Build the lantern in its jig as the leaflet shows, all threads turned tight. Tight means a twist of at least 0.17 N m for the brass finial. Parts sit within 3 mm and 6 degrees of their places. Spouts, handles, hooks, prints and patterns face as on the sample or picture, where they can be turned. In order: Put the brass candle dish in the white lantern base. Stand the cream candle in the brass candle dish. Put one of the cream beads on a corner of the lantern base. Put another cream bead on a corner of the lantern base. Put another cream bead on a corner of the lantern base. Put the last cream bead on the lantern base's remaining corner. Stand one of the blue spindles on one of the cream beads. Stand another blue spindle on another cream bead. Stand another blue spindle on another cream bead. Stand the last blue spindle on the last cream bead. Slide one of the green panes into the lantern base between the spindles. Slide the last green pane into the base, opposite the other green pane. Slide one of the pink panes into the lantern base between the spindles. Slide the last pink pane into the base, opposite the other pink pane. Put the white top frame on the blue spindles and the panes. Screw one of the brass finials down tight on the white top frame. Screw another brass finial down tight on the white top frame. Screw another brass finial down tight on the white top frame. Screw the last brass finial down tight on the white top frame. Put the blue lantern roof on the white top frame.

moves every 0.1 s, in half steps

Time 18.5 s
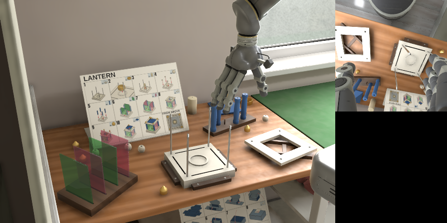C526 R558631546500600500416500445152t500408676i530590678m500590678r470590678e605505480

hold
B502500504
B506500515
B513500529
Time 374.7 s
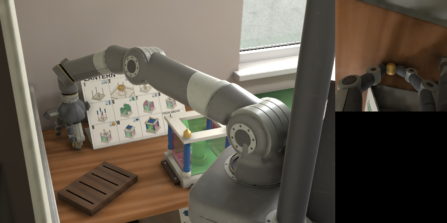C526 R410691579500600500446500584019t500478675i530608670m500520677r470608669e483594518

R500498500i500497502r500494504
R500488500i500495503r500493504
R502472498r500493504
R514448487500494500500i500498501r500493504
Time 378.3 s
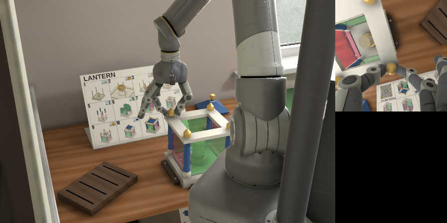C526 R501646556501600499400501498019t500478675i530600675m500520677r470594676e544519490

R500504500
hold
hold
R502500500502506502500t500510496i500499500m500484494r500501500
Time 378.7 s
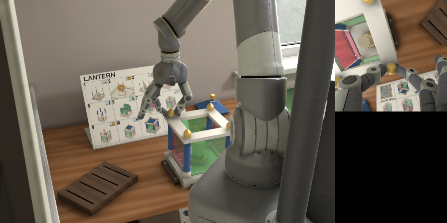C526 R501646556501600499400501498019t500478675i530600675m500520677r470594676e545519490

R502500500502514502500t500512496m500481493
R502498500500524502500i500498500
R500500500500536502500t500512496i500497501r500499500
R500500500500562502500i500496501
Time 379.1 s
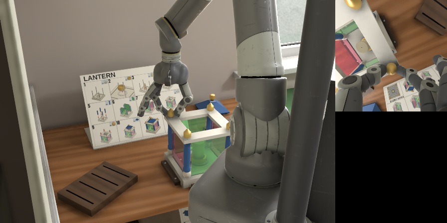C526 R501646556500600500402500522018t500479675i530597675m500520677r470595676e544519489

R500498498500588500500
R500500498500600500500
R500500498500600500500
R500498498500600500500
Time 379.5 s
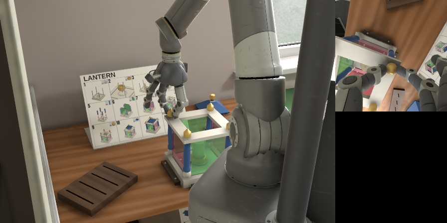C526 R501646555500600500436500577018t500479675i530594676m500520678r470594676e541518487

R500500498500600500500
R500500498500600500500
R500498500500602500500
R500500500500602500500e493498497
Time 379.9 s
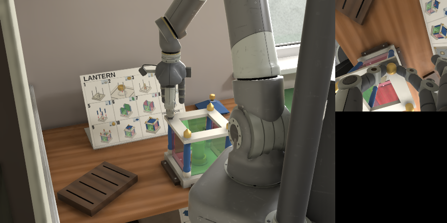C526 R501646555500600500518500598018t500479675i530594676m500520678r470594676e538518485

R500500498500600500500
R500500500500600500500
R498500500500600500500
R498498500500602500500
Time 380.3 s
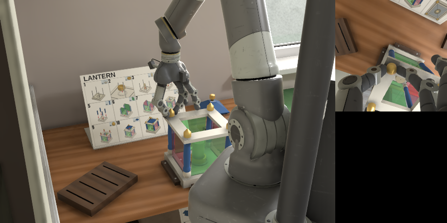C526 R500646555500600500581500558018t500479675i530594676m500520678r470594676e535518485

R500498500500602500500
R500500500500600500500
R500500500500600500500
R498498500500600500500
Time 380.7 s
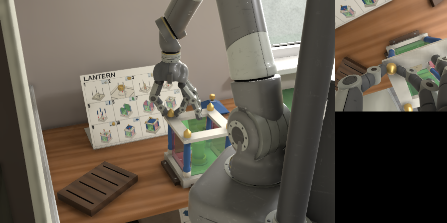C526 R500646555499600500600500495018t500479675i530594676m500520678r470594676e532518483

R498498500500600500500
R500500500500602500500e491502496
R500500500500602500500
R500498500500600498500
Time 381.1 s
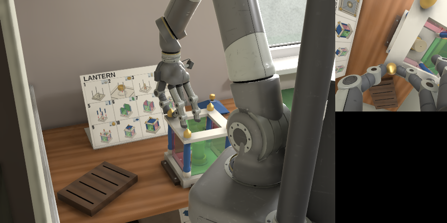C526 R500646556499600500561501420018t500479675i530594676m500520678r470594676e529518482

R500498500500594498500
R500500500500558500500
hold
R500498500500502500500
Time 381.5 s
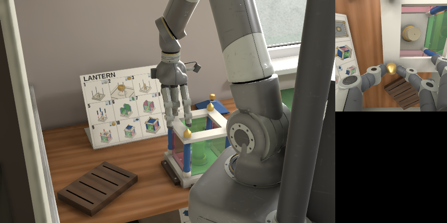C526 R500646556500600500529500404018t500479675i530594676m500520678r470594676e527518481

hold
hold
R500500500500498500500t500509497m500485494
R500500500500494500500t500503499m500495498
R500500500500486500500t500499500m500501500
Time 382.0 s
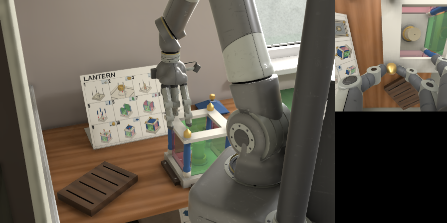C526 R500646556500600500530500405018t500479676i530594676m500520678r470594676e527518481

R500500500500474500500t500498500m500502500
R500500500500444500500t500497500m500503500
R500500498500414500500t500496500m500504500
R502500500500402500500t500495500i500514493m500504500r500514493
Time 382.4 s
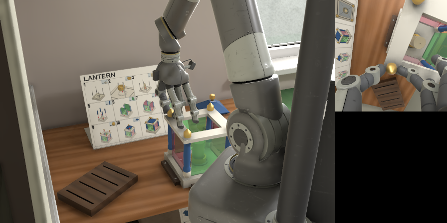C526 R500646556500600500566500425025t500475676i530594676m500524678r470594676e529518482

R502500500500400500500i500517491r500520489e522498508
R502500498500398500500i500521488m500501500
R502498498500398500500i500515490r500516489
R500498498500398500500i500512491r500512491
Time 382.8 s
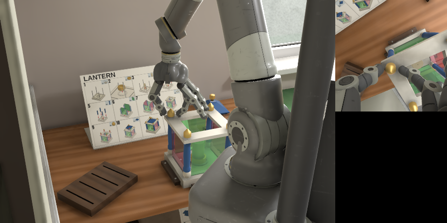C526 R501646555500600500600500493032t500472676i530615665m500527678r470614665e532518483

R500500500500400500500i500509493r500510492
R502502502500400500500
R502500500498400500500i500504497
R502500500498400500500
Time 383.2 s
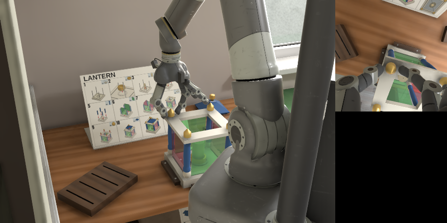C526 R501646555500600500577500564032t500472676i530624657m500527678r470624658e535518484

R502500502500398502500r500501499
R500500502500398502500
R500498500500400500500e518500511
R500500500500400500500
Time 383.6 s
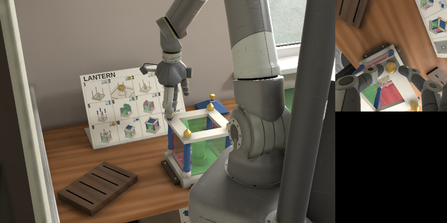C526 R501646555500600500509500600032t500472676i530625657m500527678r470624657e538518486

R502500502500400500500
R500500502500400500500
R500500502500400500500
R500500502500400500500
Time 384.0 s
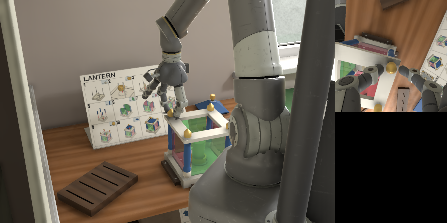C526 R501646556500600500437500578032t500472676i530625657m500527678r470625657e541518488

R500500500500400500500
R498500500500400500500
R498500500500398500500
R500500502500398500500e520504510
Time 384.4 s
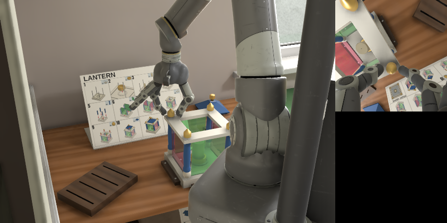C526 R501646556500600500401500512032t500472676i530625657m500527678r470625657e544519489

R500500500500400500500
R498500500500400500500
R498500500500400500500
R498500500500400500500
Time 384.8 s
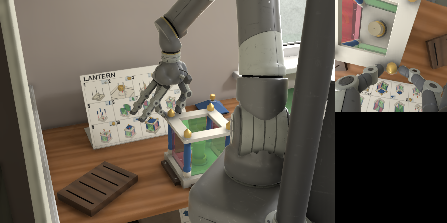C526 R501646556500600500421500439032t500472676i530625657m500527678r470625657e548520491

R500500500500400500500
R498498498500400500500e525506511
R498498498500398500500
R500500500500398502500
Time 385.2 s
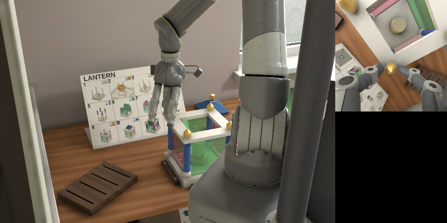C526 R500646556500600500476500403032t500472676i530625657m500527678r470625657e553521494

R500502498500406502500
R500500498500444500500
R500500500500482500500
R500500500500498500500
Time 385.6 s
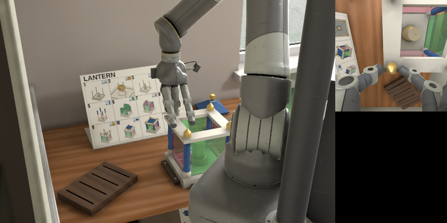C526 R500646556500600500531500405032t500472676i530625657m500527678r470625657e556522495

hold
Rt500504500m500496500
R500500500500504500500t500505500m500495500
R502500500500508500500t500505500m500495500
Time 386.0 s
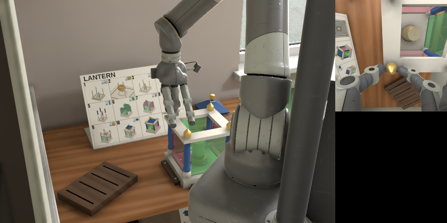C526 R500646556500600500529500404025t500475676i530625657m500523678r470625657e556522495

R504500497500514500500t500505500m500495500
R504502497500524500500t500505500m500495500
R502502498500556500500t500500499m500495500
R500500498500586500500t500503498i500499501m500495498r500499501
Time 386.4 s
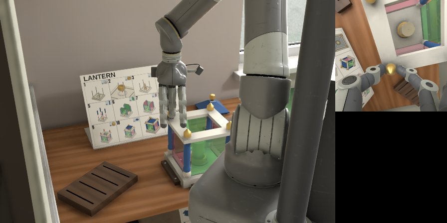C526 R501647555499600500497500400021t500476676i530625657m500520679r470625657e554521494

R500500498500598500500t500508497i500496503m500488495r500495505
R500500500498602500500t500514495i500493506m500481492r500493506
R498500502498602500500t500515495i500493506r500493506
R498500502500602498500i500492506m500481492r500492506
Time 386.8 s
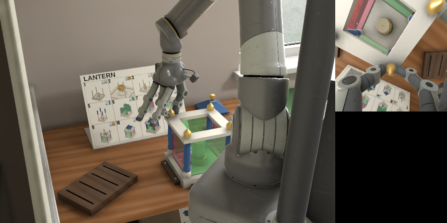C526 R501647555499600500428499431018t500478675i530618662m500519678r470618663e549520491

R498500500500600498500i500492506r500492506e486496492
R500500502500600500500i500492506r500492506
R500500502500602500500i500492505r500492505
R500500502500602500500i500492505r500492505
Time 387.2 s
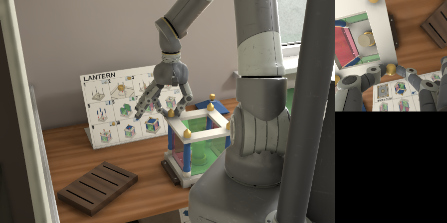C526 R501647555500600500400500501018t500478675i530608670m500520678r470608670e545519490

R500498502500600500500i500494504r500493504
R500500502500600500500i500493504r500492504
R500500502500602500500
R502498502500602500500t500512496i500497501r500494503
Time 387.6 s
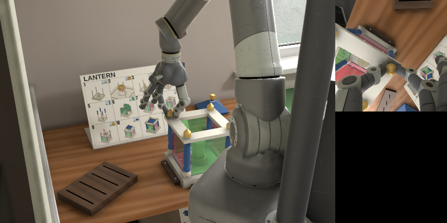C526 R500647556499600500429500571018t500478675i530601674m500520678r470600674e542518488

R502500502500602500500i500498501r500494503
R502500502500600500500i500497501
R504500501500600500500e493498495
R504500501500602500500
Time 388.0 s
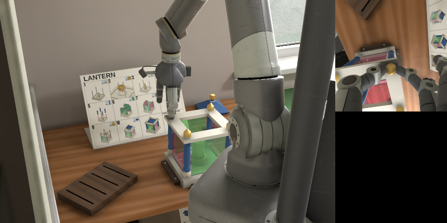C526 R500647556499600500499500600018t500478675i530597675m500519678r470595676e539518487

R504500499500602498500i500497501
R504500499500600498500
R504500499500602500500
R506498497500602500500
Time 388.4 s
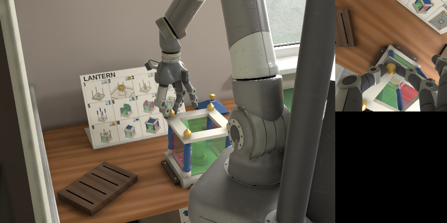C526 R501647556500600500562500578018t500478676i530595676m500519678r470595676e536518485

R504500497500602500500
R504500497500600500500
R504500497500602500500
R504500497500602500500e493500495
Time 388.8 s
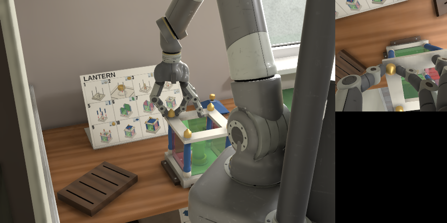C526 R501647556499600501600501503018t500478676i530595676m500519678r470595676e532518483

R501500496498600500500
R501500496498602500500
R499500496500602498500
R499498496500600498500
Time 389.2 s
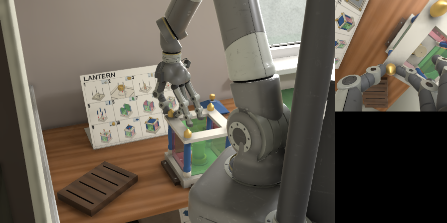C526 R501647556500600500573500432018t500478676i530595676m500519678r470595676e530518482

R499498496500600500500
R500500498500594500500
R500498498500558500500
R500498498500520500500
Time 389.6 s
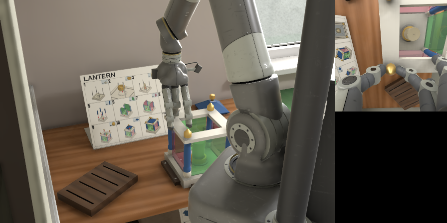C526 R501647555499600501527501404018t500478676i530595676m500519678r470595676e527518480

hold
hold
R498500500500496500500t500510497m500486495
R498500500498492500500t500503499m500495499
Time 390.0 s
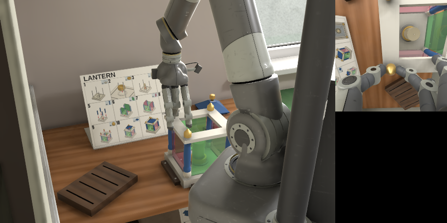C526 R501647555499600500528501404019t500478676i530595676m500519678r470595676e527518480

R500498500500486500500t500499500m500501500
R500500498500474500500t500498500m500502500
R500500498500444500500t500496500m500503499e514500508
R500500500500414500500t500496500m500504500
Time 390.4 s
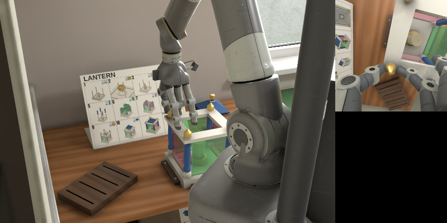C526 R501647555499600500557500418024t500474676i530595676m500522678r470595676e528518481

R500500502500402500500t500496500i500514493m500504500r500515492
R500500500500400500500i500520489m500503500r500517491
R500500500500398500500t500499500i500522486m500502500r500517490
R500498500500398500500i500515489r500515490
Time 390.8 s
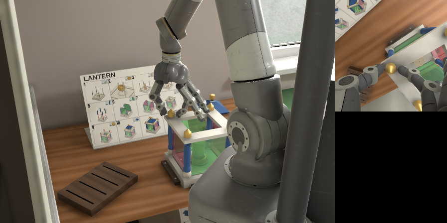C526 R501647555500600500598500482031t500471676i530615665m500526678r470612667e531518483

R498498500500398500500i500511491r500512491
R498500500500400500500i500507494m500501500r500510491
R500500500500400500500
R500500500500400502500r500503497e520500508
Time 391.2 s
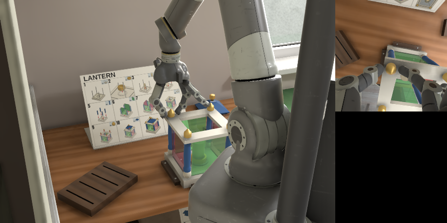C526 R501647555500600500583500555032t500471676i530624658m500526678r470620661e534518484

R500500500500400502500i500501499r500505496
R500500500500398500500r500505496
R498500498500400500500r500505496
R500500500500400500500r500501499
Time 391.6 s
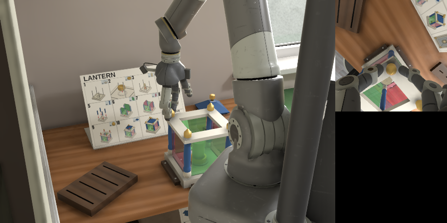C526 R500647555500600500521500598032t500471676i530624657m500527678r470624657e537518485

R502500500500398500500
R500500500500400500500
R500500498500400500500
R500500498500400500500e520502510
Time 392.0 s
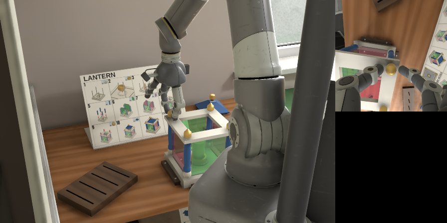C526 R500647555500600500446500584032t500471676i530624657m500527678r470624657e540518487

R502500500500400500500
R502500500500400500500
R500500498500398500500
R500500500500398500500
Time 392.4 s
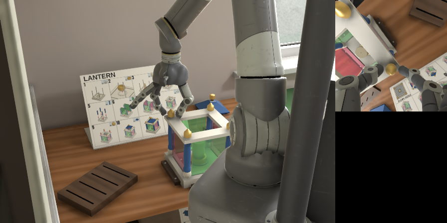C526 R501647555500600500403500522032t500471676i530624657m500527678r470624657e544518488

R500500500500400500500
R500500500500400500500
R502500500500400500500
R502500500500400500500
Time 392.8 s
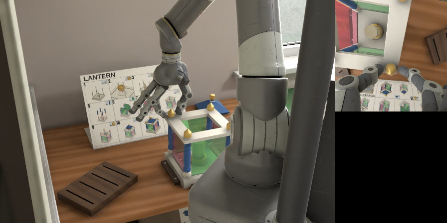C526 R501647555500600500415500448032t500471676i530624657m500527678r470624657e547519490

R500500500500400500500e523506512
R500500500500400500500
R500500502500400500500
R500500502500400500500
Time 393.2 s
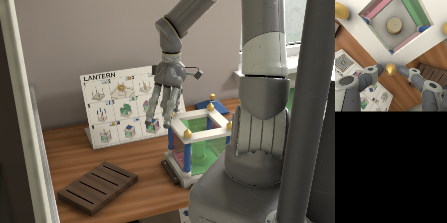C526 R501647555500600500475500403032t500471676i530624657m500527678r470624657e552520493

R500500500500400500500
R500500500500406500500
R500500500500442500500
R500500500500480500500
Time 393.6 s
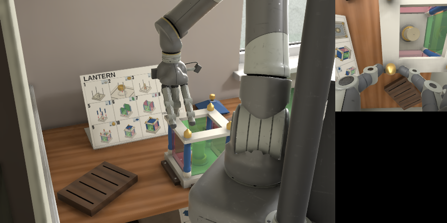C526 R501647555500600500529500404032t500471676i530624657m500527678r470624657e555521495

hold
hold
R500498500500504500500t500505500m500496500
R500498500500508500500
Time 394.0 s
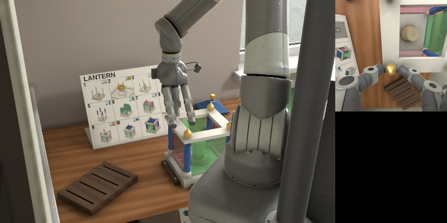C526 R501646555500600500528500404029t500473676i530624657m500525678r470624657e555521495

R500500500500514500500t500505500m500496500
R502500500500526500500t500505500m500495500
R500500498500556500500t500501500
R500500498500586500500m500496500
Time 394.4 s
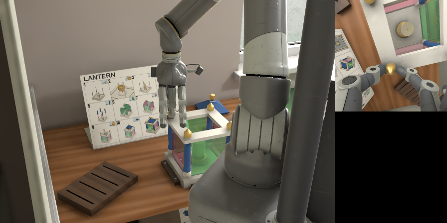C526 R501647555500600500496500400022t500476676i530624657m500521678r470624657e553521494

R500500498500598500500t500504499e484494491
R500500500500600500500t500509497i500497503m500490496r500497503
R500500500500602500500t500514495i500494505m500483493r500493506
R500500500500602500500t500515495i500493506m500480492r500493506
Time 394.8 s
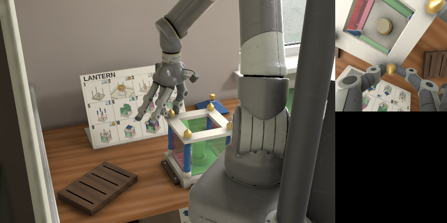C526 R501647555500600500427500432019t500478676i530621660m500520678r470620661e549519491

R500498500500600500500i500492506m500480492r500492506
R500498500500600500500t500514495i500492506r500492506
R500498502500600500500i500492506r500492506
R500498502500600500500i500492505r500492505
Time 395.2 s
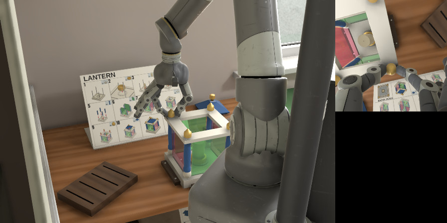C526 R501647555500600500400500502018t500478676i530612667m500520678r470612668e545519489

R500498502500602500500i500492505r500492505
R500498502500602500500i500492505r500493504
R500498502500600500500i500492505r500493504e491498496
R502498502500600500500i500492504r500494503
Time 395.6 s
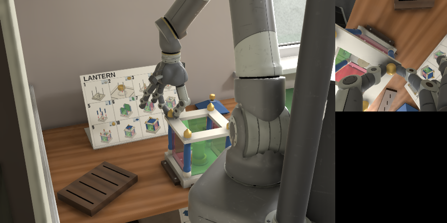C526 R501647555500600500430500571018t500478676i530602673m500520678r470603673e542518488

R502498502500600500500i500493504r500495503
R502498502500602500500i500494503r500496502
R502498502500602500500
R504498501500602500500
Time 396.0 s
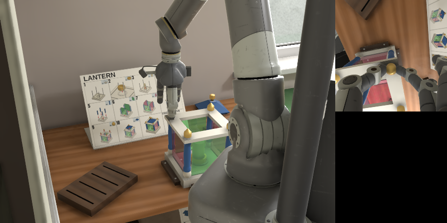C526 R501647556500600500500500600018t500478676i530596676m500520678r470598675e539518486

R504498499500600500500r500498501
R504498499500600500500
R504500499500602500500
R504500497500602500500e493500495
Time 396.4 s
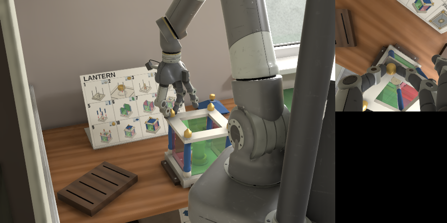C526 R501647556499600500570500572018t500478676i530595676m500520678r470597676e535518485

R504500497500600500500
R504498497500602500500
R504498497500602498500
R504498497498600498500
